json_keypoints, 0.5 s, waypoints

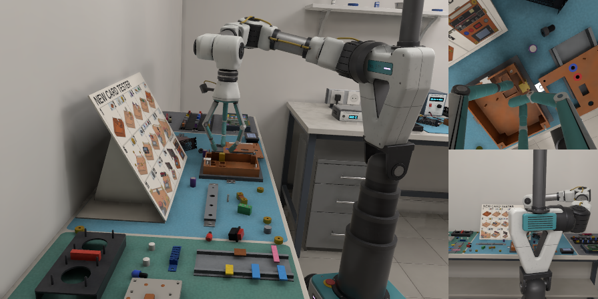R 507 -102 56, 1 -1 -100, -95 -31 0, 37, tips 0 -27 199, -18 -10 180, -23 13 199. Base. Camera 739 961 398, -21 -93 -31, -98 20 6
{"arm": {"points": [505.8, -100.5, 176.3, 533.5, -92.8, 56.4, 479.5, -110.5, 56.2], "thumb": [0.0, -26.5, 199.1], "index": [-18.2, -10.4, 180.1], "middle": [-23.4, 13.4, 199.5]}, "base": [0.0, 0.0, 0.000]}

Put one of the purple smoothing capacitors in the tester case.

{"arm": {"points": [505.7, -100.5, 176.3, 538.8, -91.0, 56.5, 474.1, -112.2, 56.2], "thumb": [0.0, -31.5, 199.1], "index": [-25.9, -14.6, 172.3], "middle": [-27.4, 15.4, 199.5]}, "base": [0.0, 0.1, 0.000]}
